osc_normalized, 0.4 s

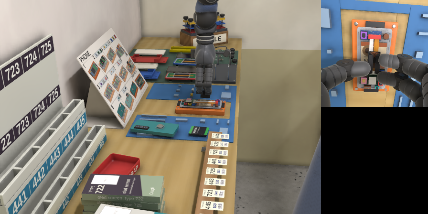R 757 -330 69, -2 3 -100, -56 83 3, 11, tips 0 -18 158, 15 15 159, -15 15 159. Camera -144 774 657, 65 -64 -41, -71 -70 -4

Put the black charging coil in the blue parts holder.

[0.059, 0.055, 0.001, 0.000, 0.000, 0.000, 0.91, 0.000, 0.000, 0.000, 0.000, 0.000, 0.000, 0.000, -0.006, 0.004]
